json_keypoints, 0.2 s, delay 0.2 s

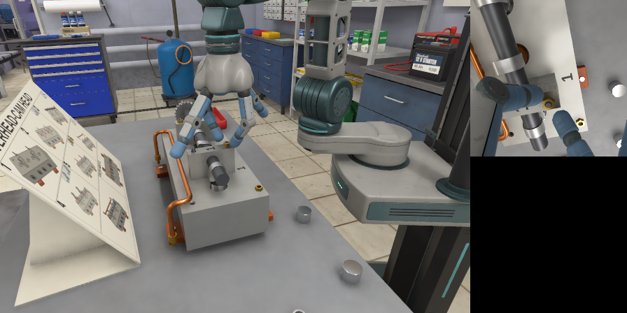R 449 212 180, 0 0 -100, -80 60 0, 22, tips 0 -21 157, 123 0 139, 0 20 158, -123 0 139. Base. Camera 386 738 413, 8 -88 -47, -100 -8 -3
{"arm": {"points": [448.6, 212.4, 299.6, 465.6, 200.0, 179.7, 432.2, 224.8, 179.6], "thumb": [0.0, -21.0, 157.5], "index": [123.4, 0.0, 138.7], "middle": [0.0, 19.6, 157.6], "ring": [-123.3, 0.0, 138.8]}, "base": [0.0, 0.0, 0.000]}

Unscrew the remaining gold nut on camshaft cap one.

{"arm": {"points": [448.8, 212.9, 299.2, 448.2, 192.5, 179.2, 450.1, 232.6, 179.2], "thumb": [0.0, -19.6, 157.4], "index": [122.9, 0.0, 138.7], "middle": [0.0, 19.1, 157.9], "ring": [-124.3, 0.0, 138.0]}, "base": [0.1, 0.0, 0.000]}
